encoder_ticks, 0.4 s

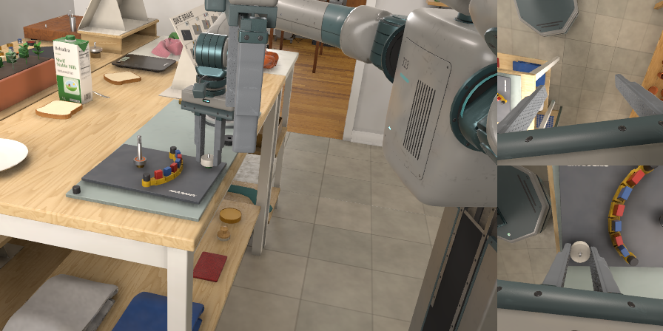R joints 94 55 -103 128 -94 81 10, 474 -267 46, 0 0 -100, 88 -47 0, 34. L joints 132 48 -100 116 125 -98 67, 459 242 353, 0 0 -100, 0 100 0, 128. Torso joints 709. Base. Camera 514 784 565, -12 -88 -45, -99 9 7
3123,2678,880,3504,981,2975,2167,34,3554,2597,910,3364,3465,935,2815,128,709,0,0,2048

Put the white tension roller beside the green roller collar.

3121,2678,879,3503,979,2974,2167,64,3554,2597,910,3364,3465,935,2815,128,709,0,0,2048
